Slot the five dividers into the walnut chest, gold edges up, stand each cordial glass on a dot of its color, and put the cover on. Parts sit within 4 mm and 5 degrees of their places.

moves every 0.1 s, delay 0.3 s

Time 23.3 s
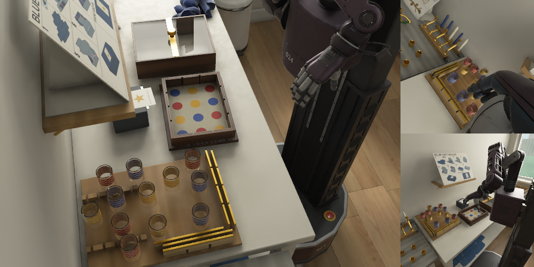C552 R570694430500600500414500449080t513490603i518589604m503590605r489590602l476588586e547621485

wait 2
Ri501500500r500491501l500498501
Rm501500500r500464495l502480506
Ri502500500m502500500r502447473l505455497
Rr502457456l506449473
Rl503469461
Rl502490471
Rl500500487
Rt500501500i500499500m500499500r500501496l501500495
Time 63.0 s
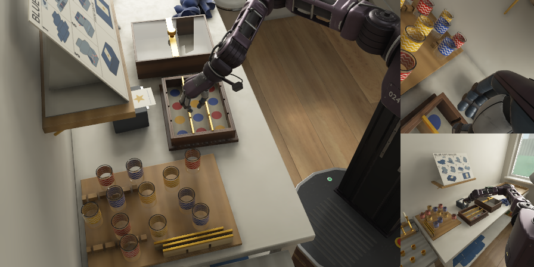C552 R493744458493600504408495462015t512525604i520553605m505554605r492534556l482533550e545689521

R501499499 B526473566
B523476558
R502498500500500500500 B518480548
B514485536
B508491522
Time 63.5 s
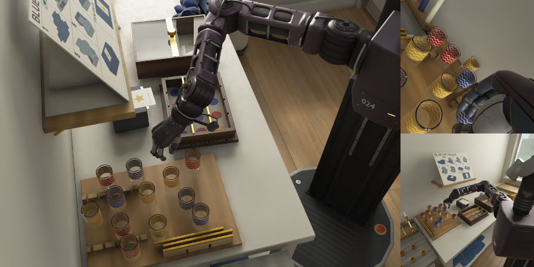C552 R477744416492600503421495439015t512525604i520553605m505554605r492534556l482533550e512689492

B503496509
hold
R502499501
hold
hold
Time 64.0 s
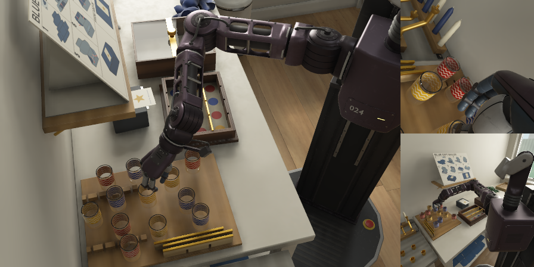C552 R475744400492600502427495432015t512525604i520553605m505554605r492534556l482533550e504689482

hold
hold
R501499499500499500500
R501500493502495500500
R501502486503490501500
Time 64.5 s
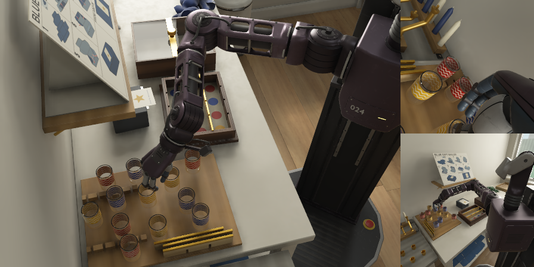C552 R475744401492600502427495432015t512525604i520553605m505554605r492534556l482533550e504689482

R502503480505486501500
R502503477506483501500
R502503475505482502500
R502503476505482502500
R502503477505482502500
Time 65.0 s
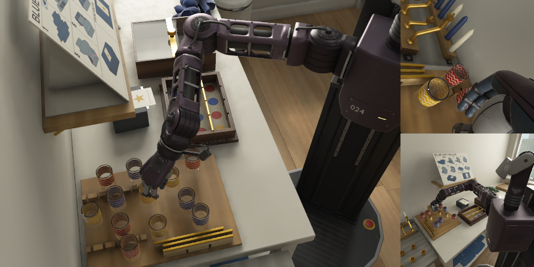C552 R475745393490599507442500419015t512525604i520553605m505554605r492534556l482533550e502689475

R502503476505482503500
R502503476505482504500
R502503477505482504500
R502503478504482504500
R502503478504482504500
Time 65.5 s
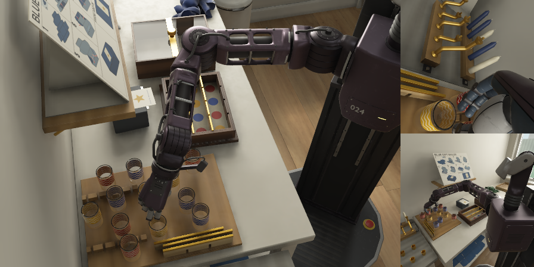C552 R475747380482598512472507404015t512525604i520553605m505554605r492534556l482533550e501689462

R502503478504482504500e503500475
R502504478504482504500e504501474
R503510479503483505500
R503518482502485504500
R501524490501491503500
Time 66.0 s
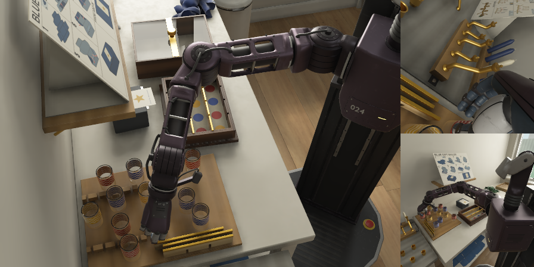C552 R475749368472595512504514401015t512525604i520553605m505554605r492534556l482533550e503689448

R501526497
R501517500500499501500
hold
hold
hold
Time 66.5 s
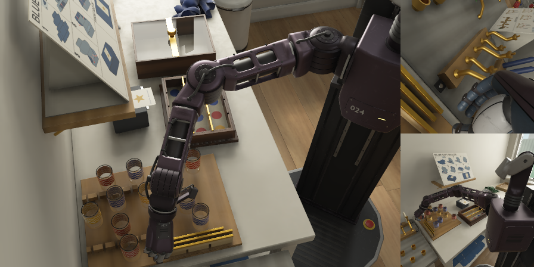C552 R475761363466594510518517403015t512525604i520553605m505554605r492534556l482533550e505696441

hold
R501506500
R501513501
R503515501
R505511501
R507506502
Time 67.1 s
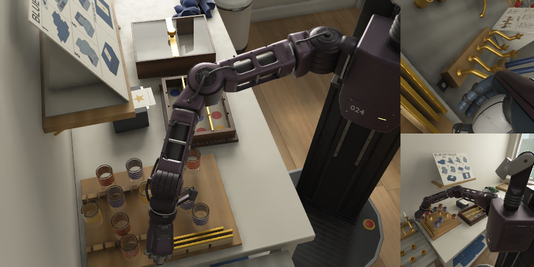C552 R475763363466594510518517403015t512525604i520553605m505554605r492534556l482533550e505697440

R508502503
R509499503
R511499503
R513499503e498495504
R515499504e498492505
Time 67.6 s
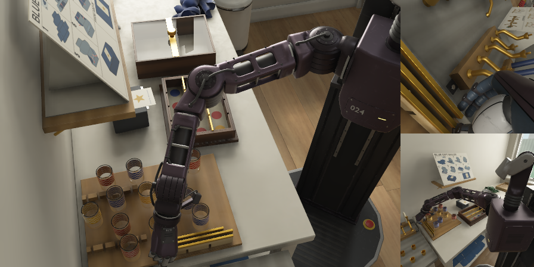C552 R478767364466594510518517403015t512525604i520553605m505554605r492534556l482533550e505698441

R516499504e498495506
R516499504
R516499504
R515499504
R514499503
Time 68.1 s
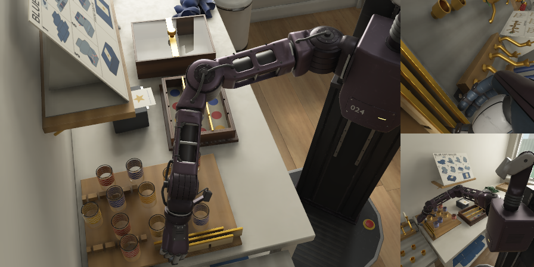C552 R485767366466593510518517403015t512525604i520553605m505554605r492534556l482533550e504696444

R511498502
R504494501
R498488500
R498481500
R501478500
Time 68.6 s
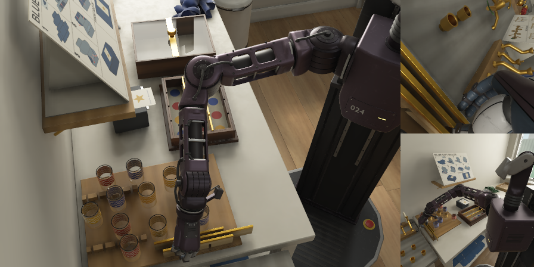C552 R490766367466594510518517403015t512525604i520553605m505554605r492534556l482533550e504695446

R502484500
hold
hold
R501499500
R502497501
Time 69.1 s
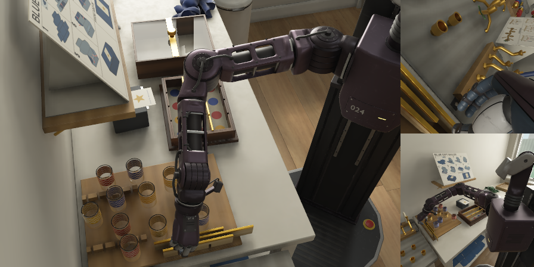C552 R490758367466594510518517403015t512525604i520553605m505554605r492534556l482533550e503692448

R506487502499500499500
R511478504498500497500
R524480509497499493500
R536488514496499490500e496495522
R543495517495498488500e497498524
R544498517494498487500e498502523
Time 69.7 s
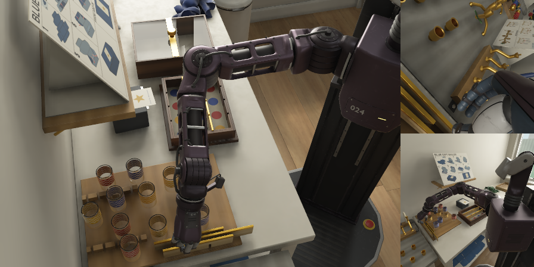C552 R493753368469595508519514403015t512525604i520553605m505554605r492534556l482533550e502690452

R545500517495497486500e499505522
R544502517495497486500e500506518
R538509514496497488500
R530518511497498491500
R518523506498499495500
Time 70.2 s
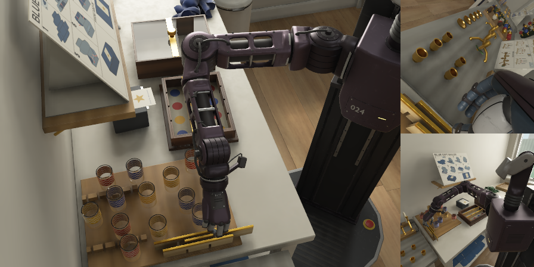C552 R516751376491600498524500403015t512525604i520553605m505554605r492534556l482533550e501690464

R508523503499499497500
R503514501
R502505500500500500500
hold
hold
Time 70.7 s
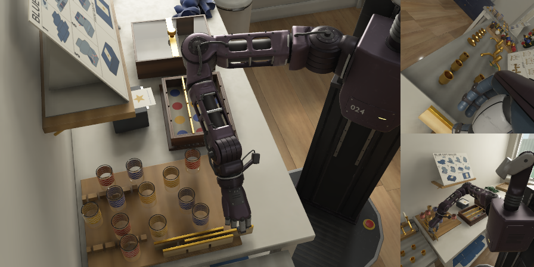C552 R526759380502600493526493404015t512525604i520553605m505554605r492534556l482533550e502694465

R501507500
R500514500
R501516500
R501514500
R501509500
